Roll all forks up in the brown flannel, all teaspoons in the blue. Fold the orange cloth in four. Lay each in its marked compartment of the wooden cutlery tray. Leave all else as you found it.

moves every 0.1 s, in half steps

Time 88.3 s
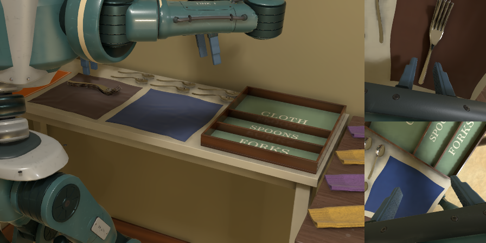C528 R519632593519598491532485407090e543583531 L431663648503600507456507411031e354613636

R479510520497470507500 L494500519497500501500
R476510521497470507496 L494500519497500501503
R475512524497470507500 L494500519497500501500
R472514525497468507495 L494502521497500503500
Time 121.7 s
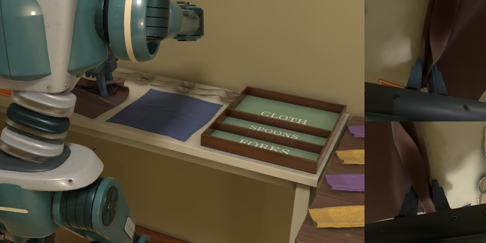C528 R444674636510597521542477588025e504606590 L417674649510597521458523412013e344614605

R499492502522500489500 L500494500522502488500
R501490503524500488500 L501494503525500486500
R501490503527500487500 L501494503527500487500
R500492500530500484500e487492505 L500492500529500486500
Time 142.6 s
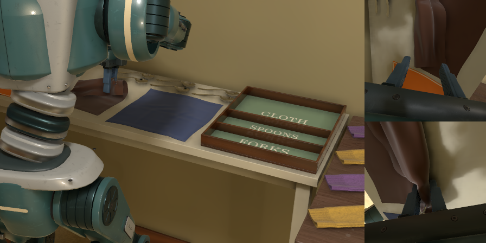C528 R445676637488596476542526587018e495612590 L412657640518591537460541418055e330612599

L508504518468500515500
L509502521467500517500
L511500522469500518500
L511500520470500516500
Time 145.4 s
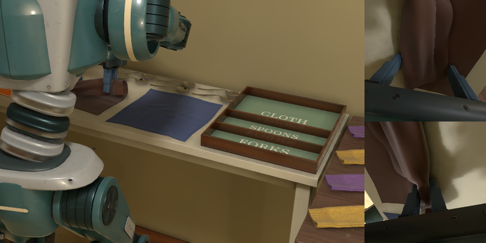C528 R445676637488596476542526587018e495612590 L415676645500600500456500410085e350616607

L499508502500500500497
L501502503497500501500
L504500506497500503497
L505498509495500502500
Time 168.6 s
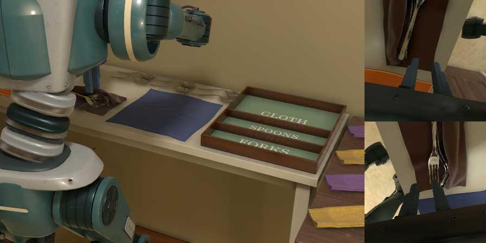C528 R437662613500600500543500590029e508609587 L406662628500600500456500410029e334610603

R512486539 L518486531
R514488540500500500505 L519488534500500500505
R513490538 L519490534
R512492535500500500505 L516492530500500500505
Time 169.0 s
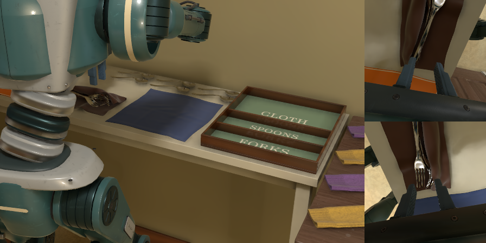C528 R440660621500600500543500590035e508606588 L409660634500600500456500410035e340609606

R509494525 L512494524
R505496515 L507498514
R503498508 L504500506
R501500503
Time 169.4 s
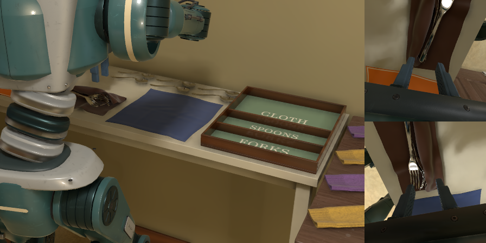C528 R441659625500600500543500590040e507605589 L411659638500600500456500410040e343609607

hold
hold
R505504498 L494504504
R511508494500500500497 L488508508500500500497
R520514489 L482514512
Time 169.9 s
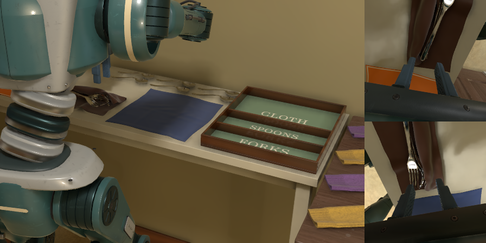C528 R442660624500600500543500590040e509605588 L410660639500600500456500410037e342609607

R527520483 L479518515
R529524482 L476522516
R528524484 L476524516
R523524486e522504488 L479526515
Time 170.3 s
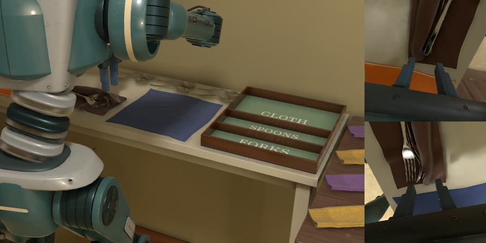C528 R449665620500600500544500590037e515608585 L404665643500600500456500410037e339610605

R517526490500500500497 L485526511
R510526496 L491526505
R503526497 L495526502
R503528499 L498526499
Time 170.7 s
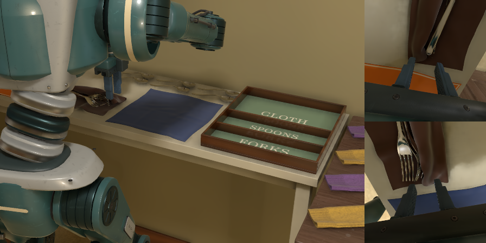C528 R451670619500600500544500590034e517610583 L403670644500600500456500410037e339612604

R501528498 L500528500
R501526498 L500526500
R503522499 L500520500
R500514500 L500512500
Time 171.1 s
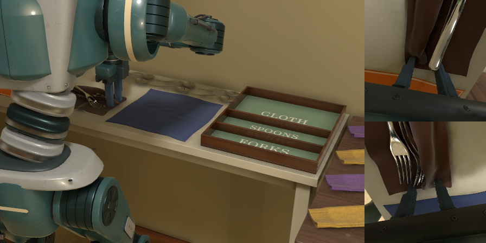C528 R451676619500600500544500590034e516612582 L402676644500600500456500410037e339614604

R500506500 L500506500
hold
hold
R501500503500500500497 L501500503500500500497
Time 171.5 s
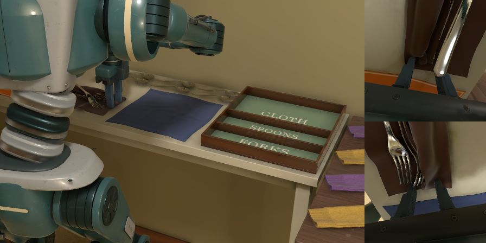C528 R451677619500600500544500590034e516613582 L402677644500600500456500410037e339614603

hold
R502500505500500500497 L504500506
R503500508 L505500509500500500497
R505500509500500500497 L505500509
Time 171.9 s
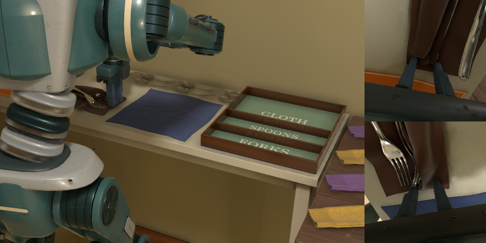C528 R452677620500600500544500590025e516612582 L403677645500600500456500410031e340614604

R503502508 L503500508500500500497
R502500505500500500497 L501500507
R501500503 L502500505501500498497
R501500503500500500497
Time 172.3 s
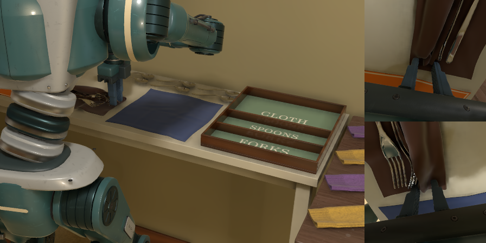C528 R453677621500600500543500590019e516612582 L404677647500600500456500410025e341614604

L500500500500500500497
R500500500500500500497
L500500500500500500497
R500500500500500500497
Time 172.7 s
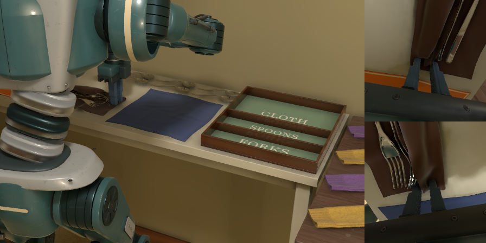C528 R453677621500600500543500590013e516612582 L404677647500600500456500410019e341614604

L500500500500500500497
R500500500500500500497
L500500500500500500497
R500500500500500500497
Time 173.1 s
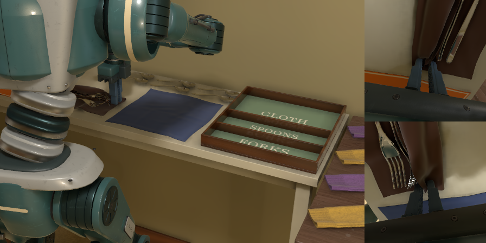C528 R453677621500600500543500590007e516612582 L404677647500600500456500410013e341614604

L500500500500500500497
R500500500500500500497
L500500500500500500497
hold
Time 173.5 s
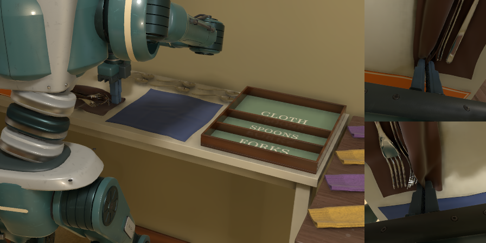C528 R453677621500600500543500590003e516612582 L404677647500600500456500410005e341614604

L500500500500500500497
hold
R500502500500500500508
hold
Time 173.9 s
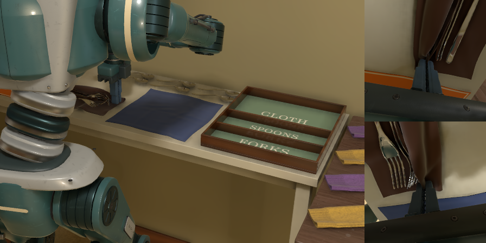C528 R453677621500600500544500590004e516612582 L404676646500600500456500410002e341614604

hold
L500500500500500500508
hold
hold
R500498500 L500498500
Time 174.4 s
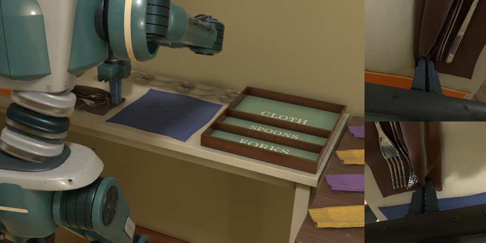C528 R453677621500600500544500590004e516612582 L404676646500600500456500410003e341614604

R502494501 L502496501
R501488503 L501490503
R500484504 L503486503
R502482505 L503482503
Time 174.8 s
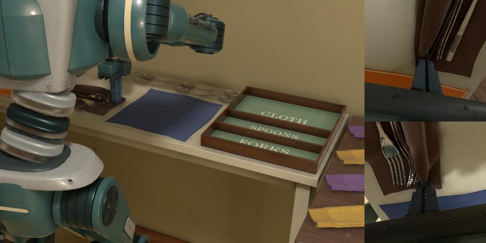C528 R453675622500600500544500590004e517611582 L404674647500600500456500410003e341613605

R502480505 L503480503e501486507
R503478508 L503480503
R503478508 L503480503
R503482508 L504480506
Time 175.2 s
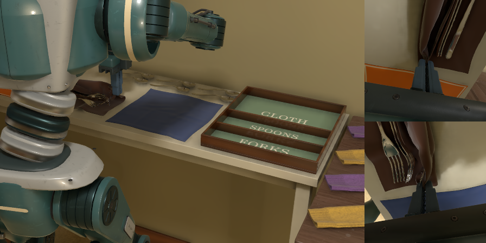C528 R453670623500600500544500590004e517609583 L405670648500600500456500410003e342611606

R502484505 L504484506
R504484506 L504486506
R503486508 L504486506
R504488510 L503486508
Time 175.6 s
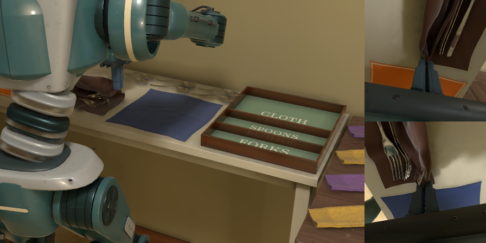C528 R454667625500600500543500590004e517607584 L406667649500600500456500410003e343609607

R504488510 L503488508
R505486509 L503488508
R503488508 L503488508
R503490508 L503490508
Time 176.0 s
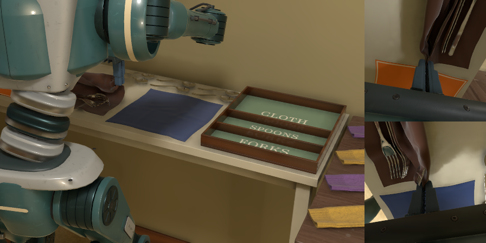C528 R455664627500600500543500590004e517606584 L406664651500600500456500410003e344608608

R503492508 L503490508
R504494506 L504492506
R503496503 L503496503
hold
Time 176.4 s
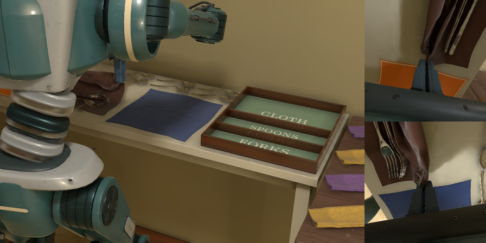C528 R456662628500600500543500590004e517605584 L407662652500600500456500410003e345608609

hold
hold
R501504503 L501502503
R503510508 L500504504
R504518512 L504506506
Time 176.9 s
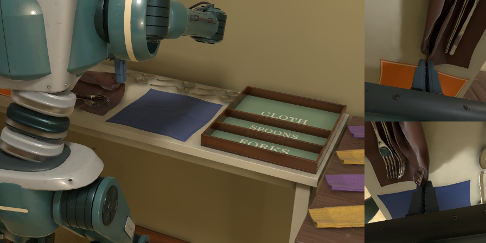C528 R456663629500600500543500590004e517606585 L407663652500600500456500410003e345608609

R507524516 L505508509
R508528516 L504510510
R509530519 L504512510
R509530519 L506512511
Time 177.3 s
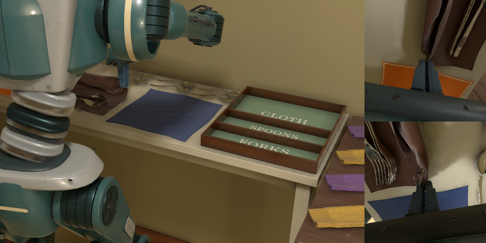C528 R458669633500600500543500590004e515608584 L408665654500600500456500410003e348608609

R510528517 L506510511
R508520512 L503506508
R503512508500500500510 L502504505
R500506504
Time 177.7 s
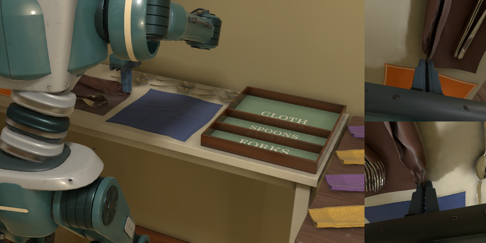C528 R459674636500600500543500590006e514609584 L409667656500600500456500410003e349609610

hold
hold
R500500500500500500514
hold
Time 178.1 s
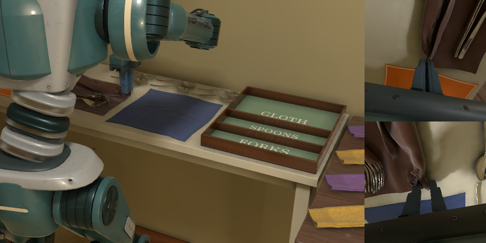C528 R459674636500600500543500590022e514609585 L409667656500600500456500410003e350609610

hold
hold
hold
R500492500501500498500
R498484499503500497500e505486504
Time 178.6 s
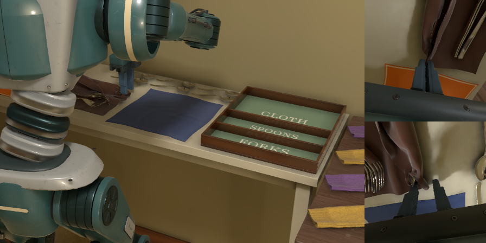C528 R459674636500600500543500590028e514609585 L409667656500600500456500410003e350609610

R496472498505500498500
R496464498508502497500
R494460498510500496500
R494458500510500496503
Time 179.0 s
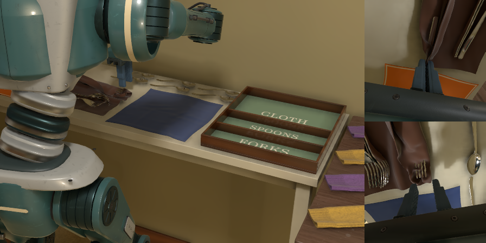C528 R458666635503600506544493590028e516605585 L409667656500600500456500410003e349609610

R492464499509500495500
R490472498511500494500
R484480496511500494500
R480484496513500495500
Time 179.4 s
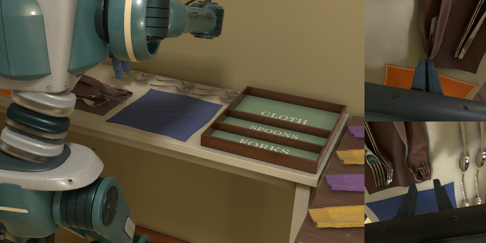C528 R456660635507599513543485589031e515603586 L409667656500600500456500410003e349609610

R471488497514500493500
R464490494516500493500
R464490494516500493500
R466492495514500493500
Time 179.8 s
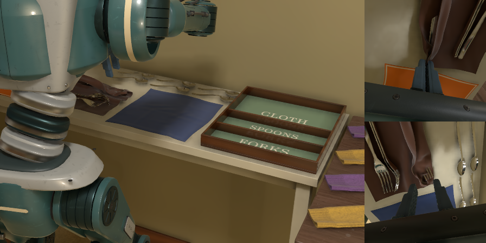C528 R449657634512596526542472586031e511602589 L409667656500600500456500410003e350609610

R474494496509500495500
R482496497506500496500
R490498498
hold
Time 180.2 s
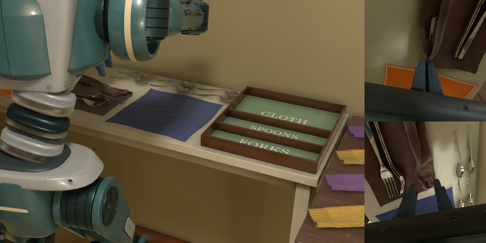C528 R444656633515594531541466584031e507602590 L409667656500600500456500410003e350609610

hold
R500506500497500503497 L502502501
R500512500491500505500 L501506503
R499520502486500507500 L502512505
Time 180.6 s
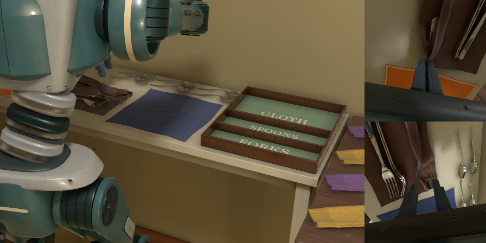C528 R444658633514595528542469586028e507603590 L409667657500600500456500410003e350609610

R498526504482500508497 L504516506
R498530504481500509500e496508498 L503520508
R497532501480500511497 L503520508
R499532502481500509500 L505518509
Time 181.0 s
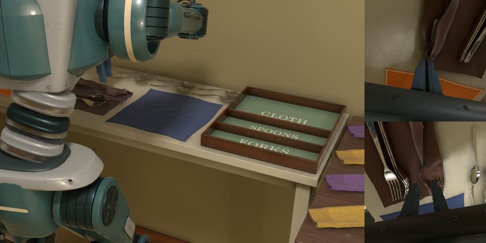C528 R444663634508598516543483588022e506605589 L410671658500600500456500410003e352611610

R499530502484500508500 L503516508
R498526499489500506500 L502514505
R498526499492500503500 L503508503
R500526500495500502500 L502504501
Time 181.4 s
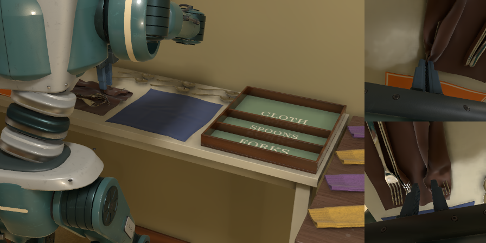C528 R444670634502600504544496590022e504608589 L411674660500600500456500410003e354612610

R502526501495500502500
R500524500495500502500
R500518500497500503497 L500500500500500500512
R500510500
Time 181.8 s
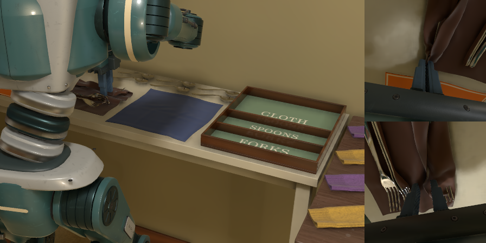C528 R444675634500600500544500590019e503611588 L411674660500600500456500410006e354612610

R500506500500500500497
hold
R500500500500500500497
hold
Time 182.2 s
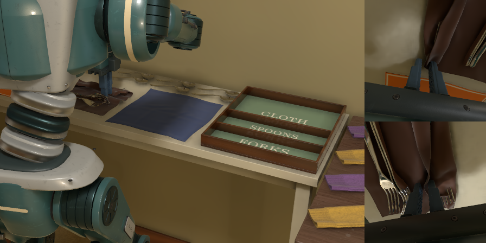C528 R444676634500600500544500590013e503611588 L411674660500600500456500410015e354612610

R500500500500500500497
R500500500
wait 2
L500498500500500500504
R502498501500500500497 L500492500
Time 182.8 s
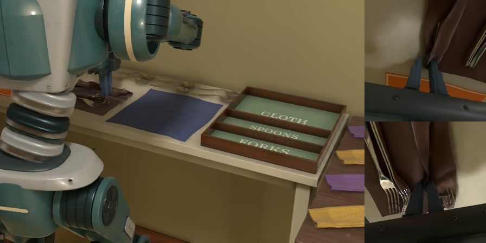C528 R444676634500600500544500590009e503611588 L411674659500600500456500410015e354612610

R502494501 L498484499500500500508
R501490503500500500505 L498474499
R503488503500500500504 L500466500500500500504
R505484504 L500460500
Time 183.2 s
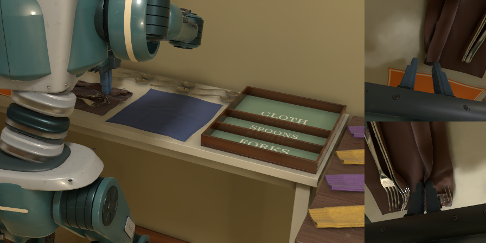C528 R444674634500600500544500590004e503610588 L411669659500600500456500410027e353610610

R505482504500500500497 L498460499500500500505
R504480506 L498464499
R506480507 L500470500
R506482507 L503476499
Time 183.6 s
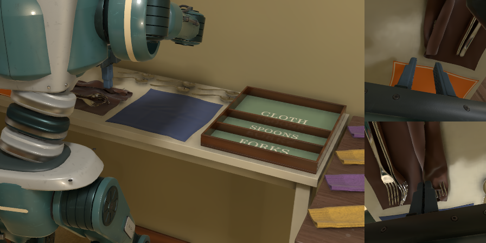C528 R445670635500600500544500590001e504608589 L410661659500600501456501410032e352607611

R506484507 L503482499
R508484507500500500508 L504484502e504486506
R509484510 L506484502
R510484513 L508484501
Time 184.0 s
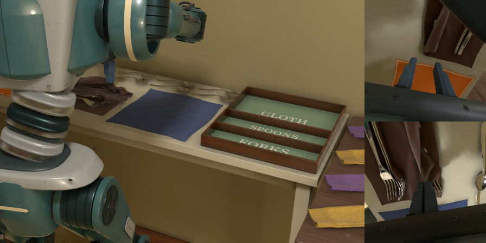C528 R447666637500600500544500590002e505606589 L411657659500600500456501410032e352604612

R511484515 L510486502499500502503
R511484515 L510488502
R511484515 L510490502500500500500
R511486515 L508490501
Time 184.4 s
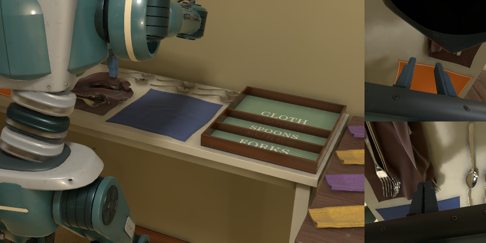C528 R449663640500600500544500590002e505604590 L413654660500600500456500410035e354603613

R510488513 L506492500
R507492509 L506496500
R504494506
L500498500
